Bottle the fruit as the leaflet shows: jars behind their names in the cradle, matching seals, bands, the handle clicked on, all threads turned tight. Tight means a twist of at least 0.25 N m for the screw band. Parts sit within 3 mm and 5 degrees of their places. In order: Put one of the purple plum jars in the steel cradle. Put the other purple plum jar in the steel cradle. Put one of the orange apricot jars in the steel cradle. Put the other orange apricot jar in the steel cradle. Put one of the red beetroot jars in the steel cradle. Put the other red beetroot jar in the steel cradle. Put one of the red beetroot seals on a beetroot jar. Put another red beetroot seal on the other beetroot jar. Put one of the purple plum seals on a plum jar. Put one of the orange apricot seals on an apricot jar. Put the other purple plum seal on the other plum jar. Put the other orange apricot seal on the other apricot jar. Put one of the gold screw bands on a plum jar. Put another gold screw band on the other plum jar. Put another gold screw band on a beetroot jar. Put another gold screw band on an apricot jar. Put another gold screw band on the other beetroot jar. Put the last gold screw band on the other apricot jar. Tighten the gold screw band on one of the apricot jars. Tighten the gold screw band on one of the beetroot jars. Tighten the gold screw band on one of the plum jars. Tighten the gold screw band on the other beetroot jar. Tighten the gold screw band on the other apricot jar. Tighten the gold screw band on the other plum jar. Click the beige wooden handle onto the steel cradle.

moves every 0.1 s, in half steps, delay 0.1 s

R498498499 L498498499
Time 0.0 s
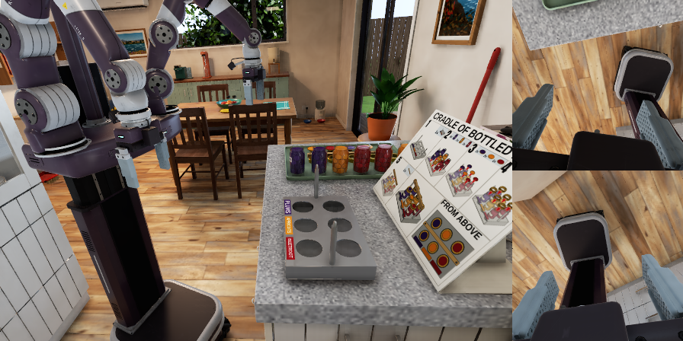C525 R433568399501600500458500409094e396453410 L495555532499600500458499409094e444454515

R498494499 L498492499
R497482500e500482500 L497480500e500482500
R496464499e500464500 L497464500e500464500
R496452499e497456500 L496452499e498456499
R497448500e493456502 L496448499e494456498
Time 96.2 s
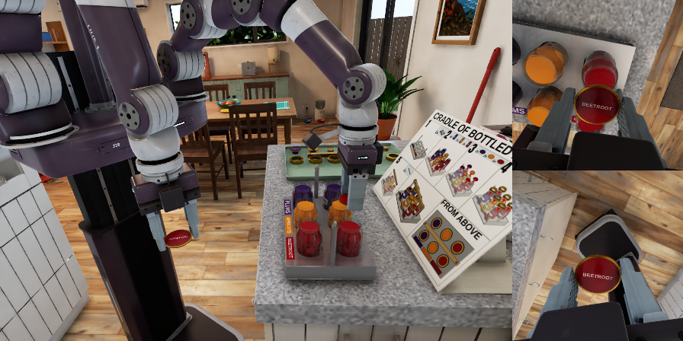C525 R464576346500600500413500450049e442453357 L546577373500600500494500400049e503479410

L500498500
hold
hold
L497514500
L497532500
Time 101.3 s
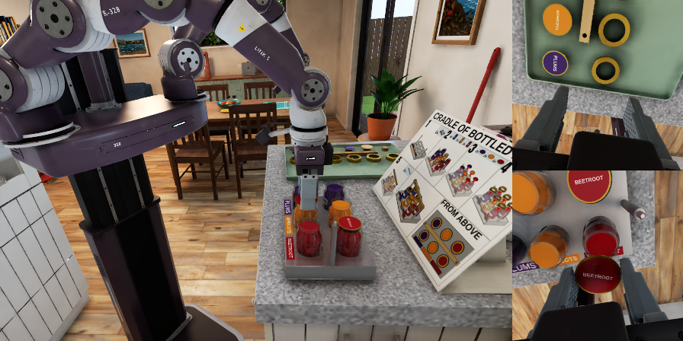C525 R525576374500600500494500400049e468478376 L538577523500600499493499400063e499469495

L492518584
L495538551
L496560522
L498570506
L498574499
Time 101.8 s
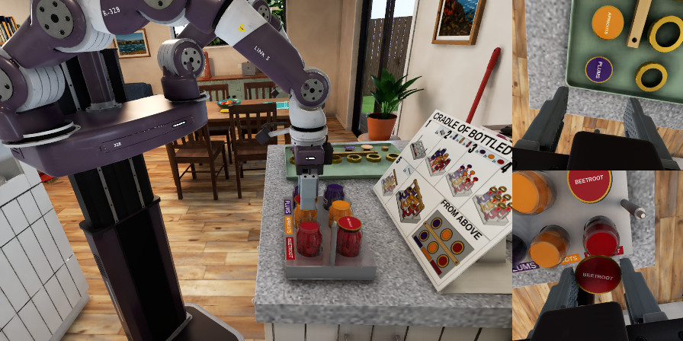C525 R525576375500600500494500400049e468478376 L537586541500600499493499400063e500481505

L498574499
L496572499
L496558499
L498542499
L498520499
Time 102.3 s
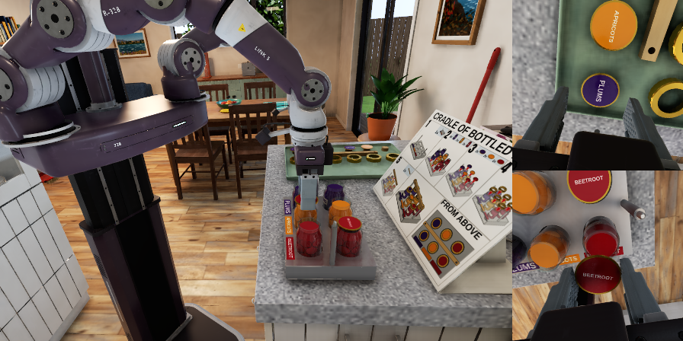C525 R525576375500600500494500400049e468478376 L537605541500600500493500400063e502496508

L497504498
hold
hold
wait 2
R498498499 L496498499
hold
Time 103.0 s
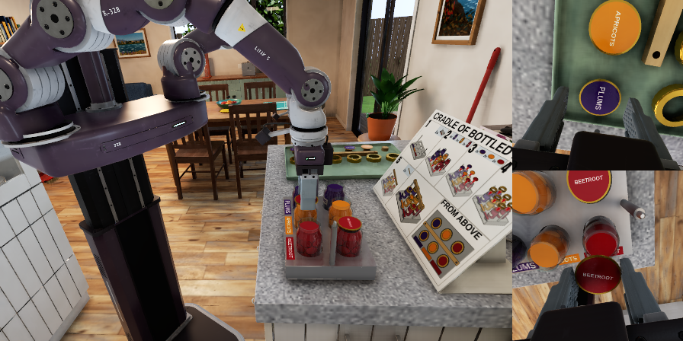C525 R525576374500600500494500400049e468478376 L537608541500600500493500400063e503499508

R497498498
hold
hold
hold
L497502498
L496508495
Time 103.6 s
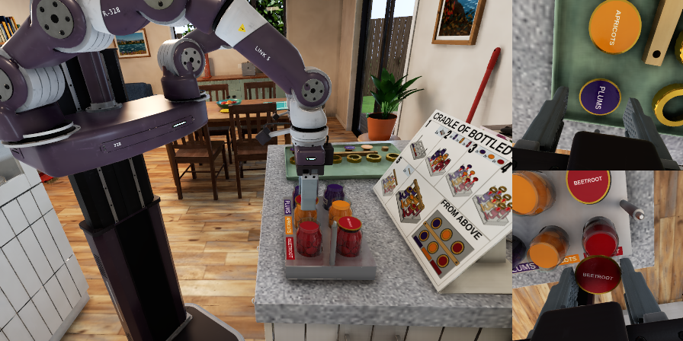C525 R525576374500600500494500400049e468479376 L537608541500600500493500400063e502499508

L496516495
L496518495
L497512498
L496508499
hold
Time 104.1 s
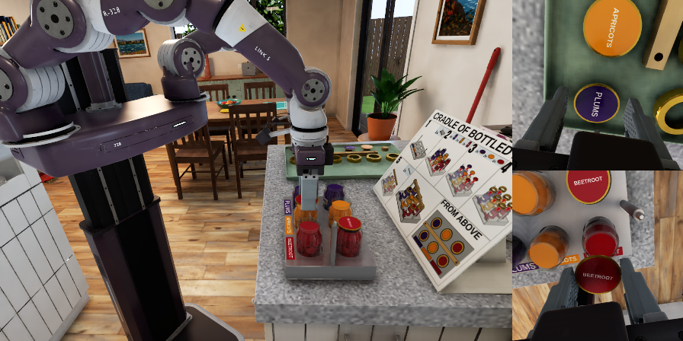C525 R525576374500600500494500400049e468479376 L537612540500600500493500400063e503502508

L498498499500500500483
L498496499500502500500
hold
hold
R496502499 L496488499498500499496
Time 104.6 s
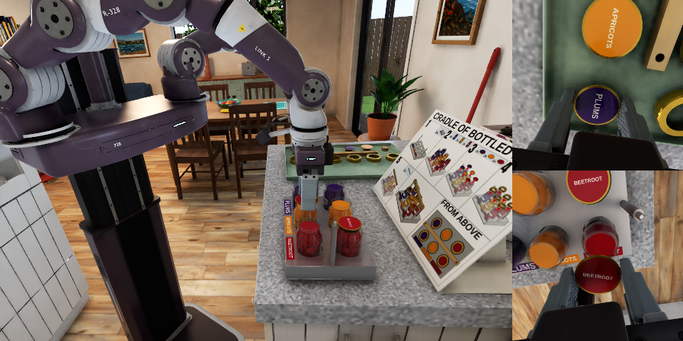C525 R525576374500600500494500400049e468479376 L537613540500600500492500400049e503503508

R495506496 L496476499
R495504496 L496452499
L498430499
L498408499
L496394499
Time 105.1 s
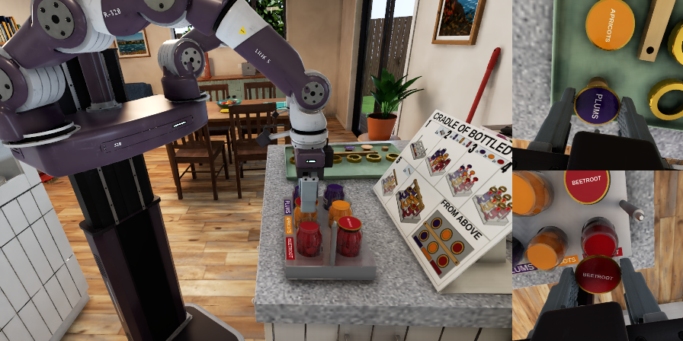C525 R525577374500600500494500400049e468479376 L537603540501600500492500400049e502494508

L495392496
L498400486
L502428457
L504460428
L508484406
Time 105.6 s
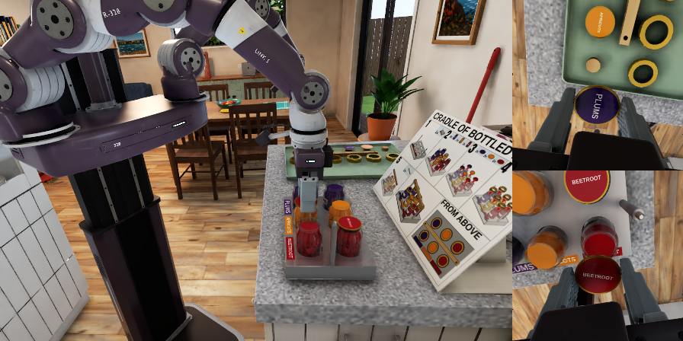C525 R525577374500600500494500400049e468479376 L537578535501600500492500400049e498473501

L509494394
L510498390
L508498389
L506498388497498500500
L507498390
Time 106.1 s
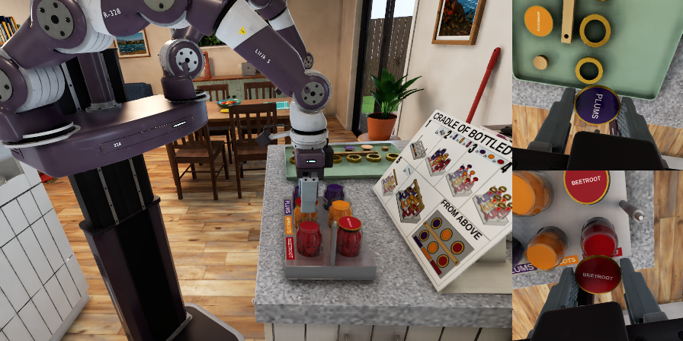C525 R525577374500600500494500400049e468479376 L540576507500600500492500400049e501464486

L508500389
L509500387
L508498389
L508498389498500499500
L509498387
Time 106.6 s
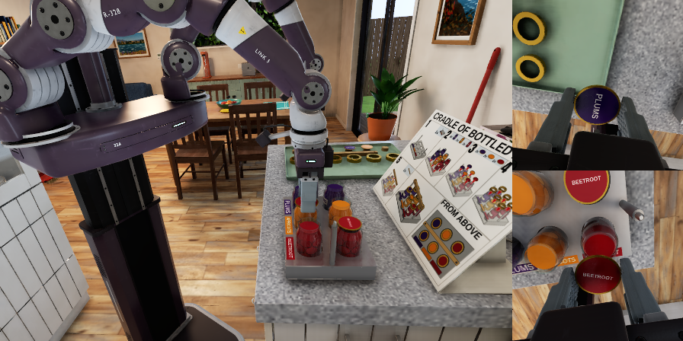C525 R525577374500600500494500400049e468479376 L543576478500600500493500400049e504461469

L509498387
L508498389
L506500388
L508500389
L509498387498498499500
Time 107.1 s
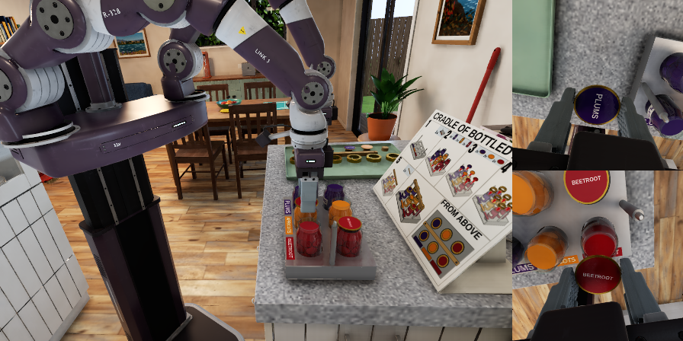C525 R525577374500600500494500400049e468479376 L545576448500600501493501400049e505462451

L508498386
L507498390
L507498410
L505498436497500500500
L501498466
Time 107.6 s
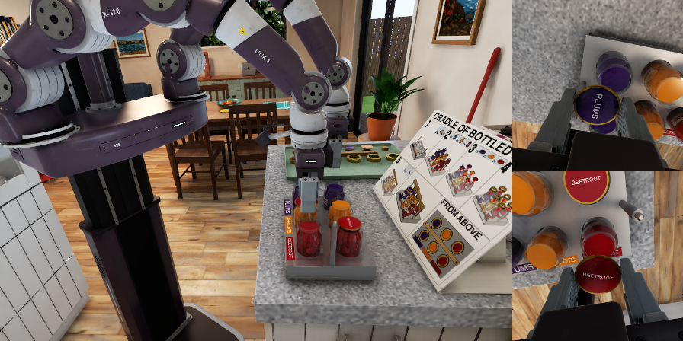C525 R525577374500600500494500400049e468479376 L548576419500600501494501400049e505465434

hold
hold
hold
hold
hold
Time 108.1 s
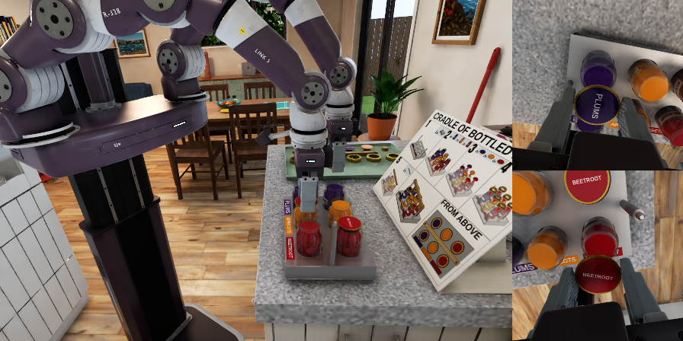C525 R525577374500600500494500400049e468479376 L548576415500600500494500400049e506466432

hold
R496498499
hold
hold
hold
R500512497 L498514499
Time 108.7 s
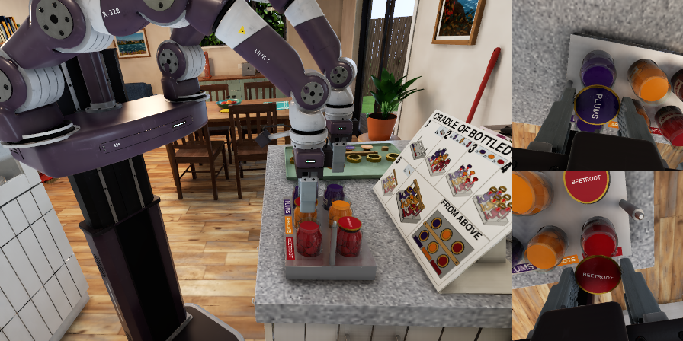C525 R524577374500600500494500400049e468479376 L548577415500600500494500400049e506466432

R504528495 L498532499
R505540494 L500546500
R505546494500500497500 L501550498
R502538497 L498538499
R498526499 L496524499
